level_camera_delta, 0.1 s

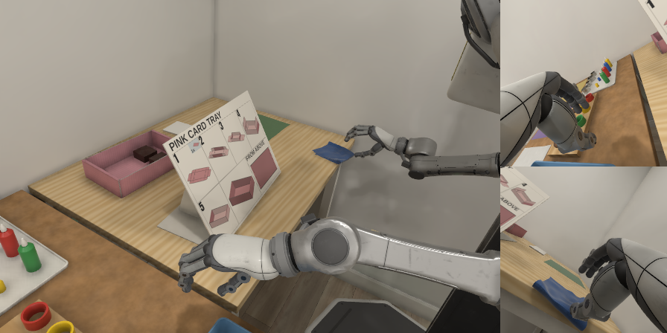R 429 576 1081, -66 65 37, -57 -76 32, 55, tips 13 15 134, 25 86 136, 7 87 135, -12 87 132. L -37 480 376, -42 91 5, 90 42 -9, 44, tips 14 -20 134, 25 -81 135, 7 -81 135, -11 -82 131. Base. Camera 630, 4 54 84, 100 -7 0

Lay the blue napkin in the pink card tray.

R512513494505497509501t500500500i500500500r500500500 L500500500500500500501t500500500i500501500m500500500r500501500
